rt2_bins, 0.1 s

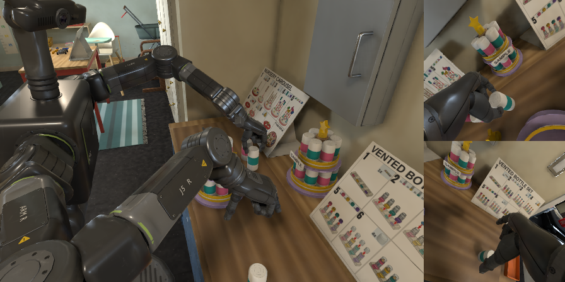R 464 -307 214, 0 0 -100, 100 -8 0, 72, tips 15 -12 123, 15 106 123, 6 43 75, -10 40 66, -21 39 59. L 614 50 128, 0 0 -100, -100 6 0, 22, tips 15 -20 124, 15 -70 125, 7 -44 71, -10 -41 62, -21 -39 56. Base. Camera 277 -700 675, 20 82 -53, 97 -24 -2

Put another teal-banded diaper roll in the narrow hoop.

0 128 128 128 128 128 128 64 128 128 128 128 128 128 128 128 128 128 128 128 128 128 128 122 121 143 128 128 136 238 128 128 128 128 128 128 128 128 128 128 128 128 128 128 127 128 128 128
